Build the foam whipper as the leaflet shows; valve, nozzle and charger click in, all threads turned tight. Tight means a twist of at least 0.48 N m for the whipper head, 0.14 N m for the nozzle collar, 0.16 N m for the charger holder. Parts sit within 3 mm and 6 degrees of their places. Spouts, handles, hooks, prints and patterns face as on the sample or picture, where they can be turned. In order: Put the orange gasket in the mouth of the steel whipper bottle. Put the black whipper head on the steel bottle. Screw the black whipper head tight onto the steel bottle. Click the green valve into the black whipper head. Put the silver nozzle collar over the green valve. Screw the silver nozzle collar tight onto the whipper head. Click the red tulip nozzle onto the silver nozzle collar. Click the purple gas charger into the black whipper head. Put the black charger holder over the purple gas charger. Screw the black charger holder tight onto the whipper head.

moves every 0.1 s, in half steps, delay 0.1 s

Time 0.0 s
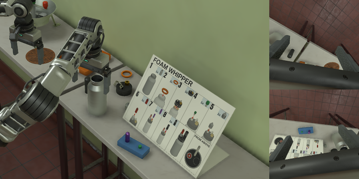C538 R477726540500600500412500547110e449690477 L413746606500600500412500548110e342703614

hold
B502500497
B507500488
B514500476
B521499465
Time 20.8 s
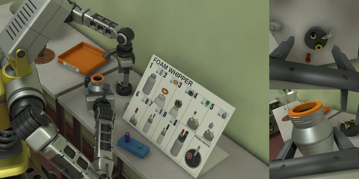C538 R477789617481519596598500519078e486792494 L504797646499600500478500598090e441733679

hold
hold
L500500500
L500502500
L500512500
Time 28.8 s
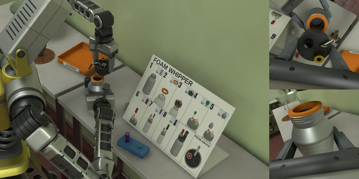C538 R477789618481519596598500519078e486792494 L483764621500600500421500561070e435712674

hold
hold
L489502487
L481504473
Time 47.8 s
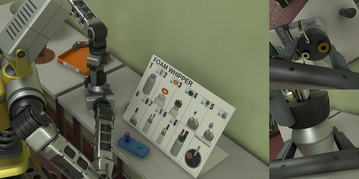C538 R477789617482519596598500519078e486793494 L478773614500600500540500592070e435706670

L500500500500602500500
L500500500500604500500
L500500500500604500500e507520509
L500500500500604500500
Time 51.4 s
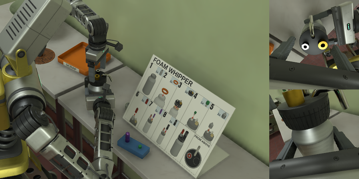C538 R477789617481519596598500519078e486792494 L478769614500600500463500407088e441722675

L500522500
L500512500
hold
hold
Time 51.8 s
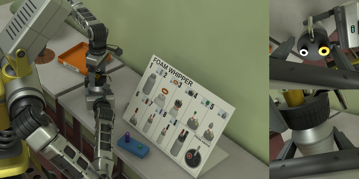C538 R477789617481519596598500519078e486792494 L478773613500600500463500407088e441723675

L499500502500500500474
hold
L500500500
hold
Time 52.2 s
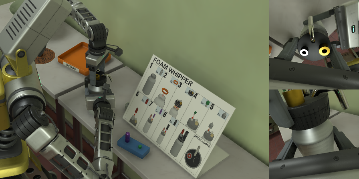C538 R477789617481519596598500519078e486792494 L478773614500600500463500407071e441723676

L500500500500502500500
L500500500500506500500
L500500500500514500500
L500500500500530500500
L500500500500542500500
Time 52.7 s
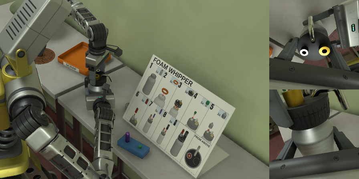C538 R477789617482519596598500519078e486792494 L478773614500600500458500409071e441724676

L500500500500540500500
L500500500500530500500
L500500500500518500500
L498500499
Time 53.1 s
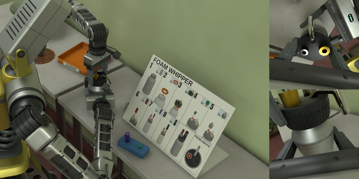C538 R477789617483519597598500517078e485793494 L478773614500600500437500423071e442726676

hold
hold
L498500499500506500517
hold
hold
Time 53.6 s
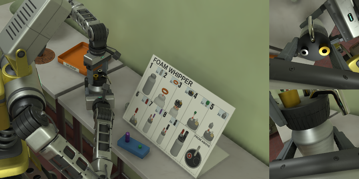C538 R477789617484519597599500516078e485793494 L478773614500600500436500424071e442726676

L500500500500504500500
R500500500500500500528
hold
R500500500
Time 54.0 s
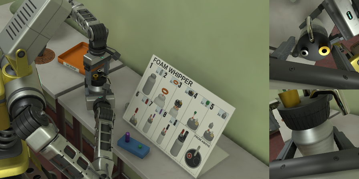C538 R477789617481519596598500519089e486792494 L478773614500600500433500425088e442726676

hold
R502498489
R505494473
R509490454
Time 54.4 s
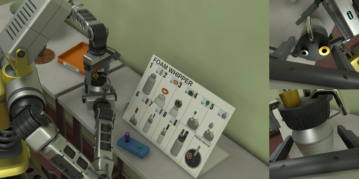C538 R477788617481519596598500519106e486792493 L478773614500600500433500425088e442726676

R512488440
R515490439497500501460
R517494447491500499460
R524500456483500497460
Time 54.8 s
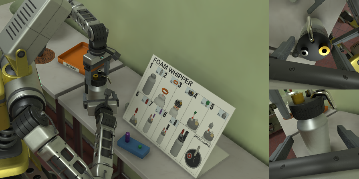C538 R480786605482519596598500519097e484786481 L478773614500600500433500425088e442726676

R534504455475500495461
R542506453467500492500
R544508454465498493500
R545510455464500495500
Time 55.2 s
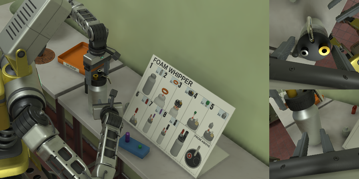C538 R487787594483537591598500519028e486777474 L478773614500600500433500425088e442726676

R544508454465500493500
R545508452465500493500
R545508452465500493500
R544508454465500493500
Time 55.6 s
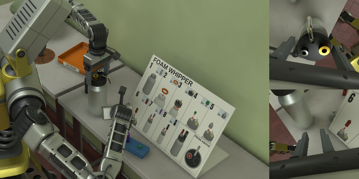C538 R497789584485561578598500519028e489769472 L478773614500600500433500425088e442726676

R543506451465500493500e516466507
R543506451462500494500e519464511
R546506450462500494500
R545504452465500493500
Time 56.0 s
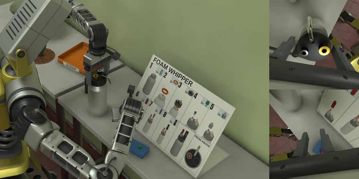C538 R507790573489581558598500519028e492761474 L478773614500600500433500425088e442726676

R544504449465500493500
R543506451465500493500
R539510454465500493500
R533518459465500493500
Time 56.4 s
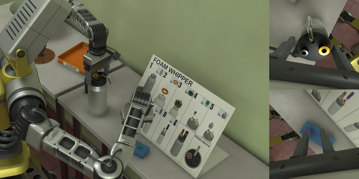C538 R516791562493594534598500519028e496757478 L478773614500600500433500425088e442726676

R523532469465500493500
R513540482467500492500
R506540490472500493500
R501530494481500496500
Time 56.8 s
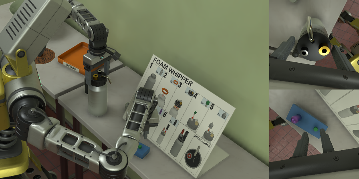C538 R522798555499600506598500519028e500755485 L478773614500600500433500425088e442726676

hold
hold
R500500500500500500500
hold
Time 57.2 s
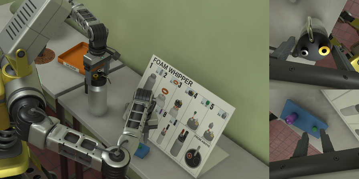C538 R522801554500600500598500519028e500756486 L478773614500600500433500425088e442726676

R501506503 L500490500
R501516503 L500474500
R501524503 L500458500e494474494
R501526503 L500446500
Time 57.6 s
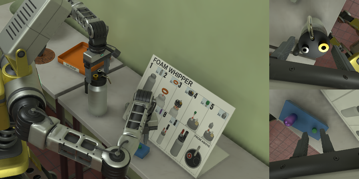C538 R522804555500600500598500519028e500757486 L478769614500600500433500425088e442725675

R500522500 L500454500500480500500
R500516500 L500478500500444500500
R500510500500498500479 L500496500500420500500e493480496
L500500500500414500500
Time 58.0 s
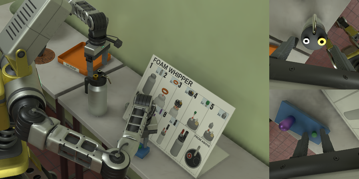C538 R522808555500600500598500519028e500759486 L478762614500600500457500410088e440719674

R500500500500500500500 L498500499500412500500
L500502500500412500500e490480497
L500500500500412500500
L500500500500412500500e490478494
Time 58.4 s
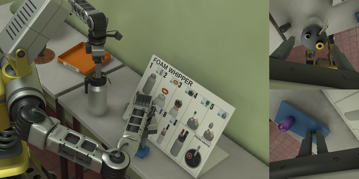C538 R522808555500600500598500519011e500759486 L478762614501600500522500402088e438715674

R500488500 L500500500500412500500
R500466500e503482499 L500500500500412500500
R497452505500498500500e508470507 L508500507496426502460
R488448516500492500500e510476515 L518500520492454505460
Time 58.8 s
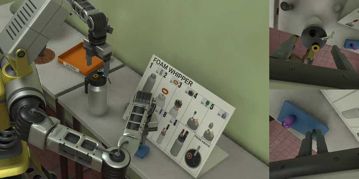C538 R522803555500600500598500519011e500757486 L478762614500600500577500436088e436711673

R478444533500484500500e513480529 L531500535490472506460
R469436549499476502500e517476545 L541500545486474508500
R463430559499470502500e519454553 L545500550485472510500
R458428563500468500500e517430554 L548500549484470507460e498514508
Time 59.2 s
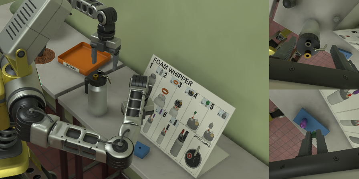C538 R517790563500600500594500533011e503752493 L486762622496599490591500457067e435713675

R457428565500468500500e509416555 L548504545484470504500e498520511
R455430564500468500500e503422558 L547512535485470502500e507524509
R457430565502468501500e498430562 L544534517486472503500e511526504
R457430565502468501500e492436565 L539558493486476503500e518530501
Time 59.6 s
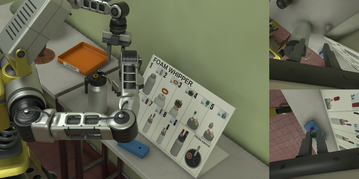C538 R507774577500600499583500556011e505735505 L496764630495597477598500479043e435718677

R456434567500466500500e486436566 L535576472487478502500e522536499
R455440568500466500500e480440569 L533586464488480500500e525540496
R453452572502468501500e478458573 L532590458488480500500e526540495
R449472579502468501500e478478580 L532590458487480499500e526544492
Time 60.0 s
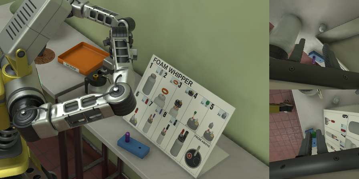C538 R497760593500600499566500575011e502721520 L504781624498594467600500496043e440726677

R444488583500468500500 L531582463489482498500e524542491
R442496586500468500500 L526568471492484498500e520534491
R447500578503470499500 L517546480494488499500
R457500565503476499500
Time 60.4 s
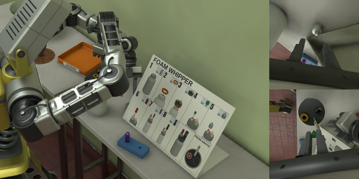C538 R485757611500600499546501589011e496717539 L510798617503592460600500509043e446734674

R472500544500484500500
R487500518
L500500500
R501500498502500501500
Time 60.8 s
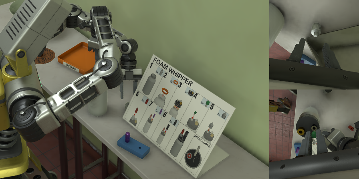C538 R480757619500600499537501593011e492718549 L510799616504591459599500510043e447736674

hold
R500508500 L500510500
R500518500 L501524498
R503524499 L501536498
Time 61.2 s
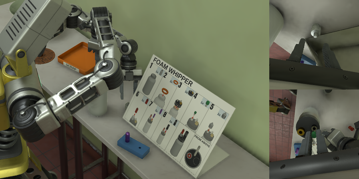C538 R480759618500600500537500593011e492718549 L510800616504591459599500510043e447736674

R503522499 L500542500
R500522500 L500538500
R500520500 L500524500
R500520500 L500512500500500500475
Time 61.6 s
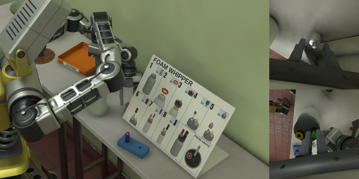C538 R480764618500600500537500593012e493721549 L510809616504591459600500510043e448741674

R500522500 L502506501
R500522500 L502502501
R500526500500500500500
R500524500
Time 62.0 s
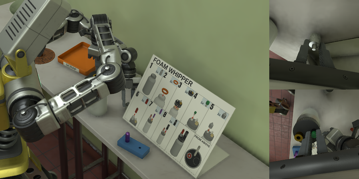C538 R480765618500600501537499593011e494722548 L510809616504591459600500510024e448742674

R500518500 L502502501500500500492
R500514500
R500512500
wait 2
R500506500
R500500500
R500498500
hold
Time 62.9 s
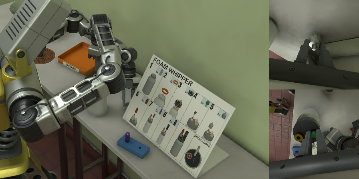C538 R480765618500600500537500593012e494722548 L510809616504591459600500510024e448742674

hold
R500498500500500500516
hold
hold
hold
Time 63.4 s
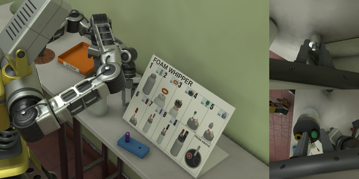C538 R480765618500600500537500593028e494722548 L510809616504591459600500510024e448742674

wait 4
R503490499
R503470499
R503456499501502503540e490472497
R505452496501506505540e494478494
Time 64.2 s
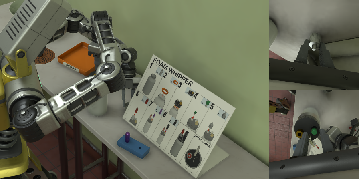C538 R480761618500600501537500593028e493721548 L510809616504591459600500510024e448742674

R512450491506512510540e503486483
R520446486509520517540e509488473
R525440482511524521528
R525440482512526523500
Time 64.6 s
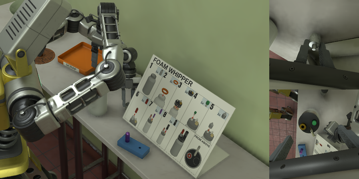C538 R483749616490599506548499588110e493716545 L510809616504591459600500510024e448741674

R525442482513526522500
R526442483516526521500
R526440483516526521500
R525442482517524519500
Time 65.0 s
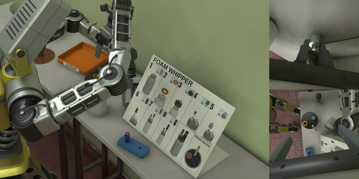C538 R488735612476595520564500577110e496715537 L510809616504591459600500510024e448741674

R518458481518524517500
R508482479519526518500
R497512482520526517500e525532426
R488540488521526515500
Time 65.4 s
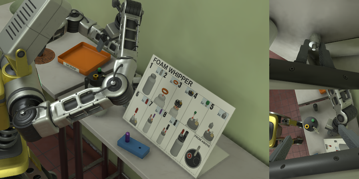C538 R491728608469587539578500562110e500717527 L510809616504591459600500510024e448741674

R482558494521526515500
R481562496521526515500
R480562495521526512500
R480562495522526511500
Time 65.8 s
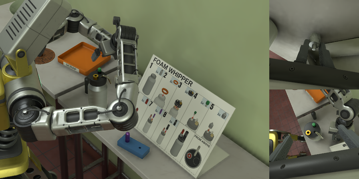C538 R487741606471576558589500545110e504728510 L510809616504591459600500510024e448741674

R483556497523522509500 L500498500
R488544497519518507500e494528452 L500488500
R488536497514514504500e487488451 L500480500
R485534498514514504500e476436451 L500478500
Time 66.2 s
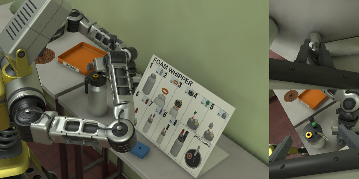C538 R484752605477564573595500530110e504738497 L511808616504591460599500510024e448741674

R488534497514514504500e464400455 L498478499500498500500
R492532498514514504500e458392473 L498476499500494500500
R493534496514514504500e455396497 L497474501500492500500
R490538497516516505500e452390522 L497470501500488500500
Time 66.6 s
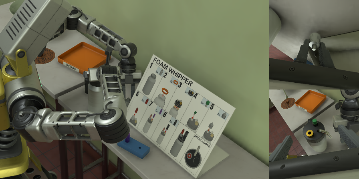C538 R481759605484555582598500520110e497720489 L510803616506591460599500513024e447738674

R490540497517518503500e448388553 L496464500500482500500
R492542493518520501500e455410571 L496460500500478500500e483468509
R492548493522522502500e484456579 L495456501498474499500e480464509
R492554493525526501500e522510576 L493450500498470499500
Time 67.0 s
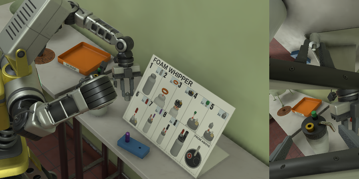C538 R479768603494543590600500506110e487697498 L509795616512591461596499527024e444733676

R491558492526528499500e556562562 L493448500499466502500
R490558489525528496500e574606544 L493446500499464502500
R492552490521524496500e568622526 L492446502500466500500
R491540492518518497500e549618511 L492446502502466501500
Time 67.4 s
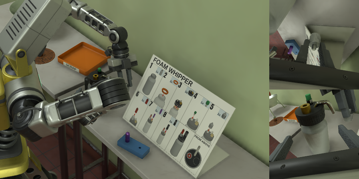C538 R476781601513526596599500486110e497709512 L508783616521591465586500551024e439724678

R496522495511510497500e524576503 L492448502499466502500
R499508497505504499500e509528501 L493448500500466500500
Re502504501 L492446502500464500500
L492446502500464500500
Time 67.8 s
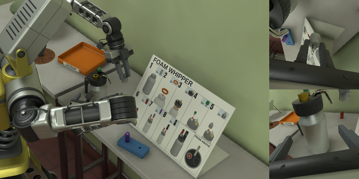C538 R475786600520518596598500479110e504726514 L506769617531591473567500574024e433714677

L492446502500466500500
L491448504500466500500
L486452503499466502500
L482460503499464502500
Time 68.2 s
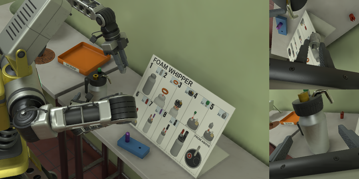C538 R475786600520518596598500480110e504726514 L504759618536591480548500588024e429708675

L471472501500464500500
L460486502500466500500e467468492
L450494503500466500500
L446498501500466500500
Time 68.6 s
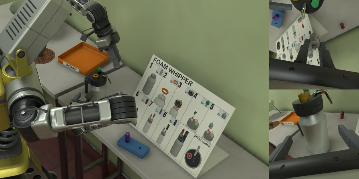C538 R475786600520518596598500480110e504726514 L496754618540591491523500597024e424701673

L447500503500464500500
L447502503499466502500
L453502500499470502500
L462500501501476503500
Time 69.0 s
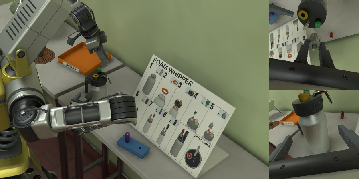C538 R475786600520518596598500480110e504726514 L485754618541591501497500600024e416697673

L478500501502486501500
L493500500
hold
hold
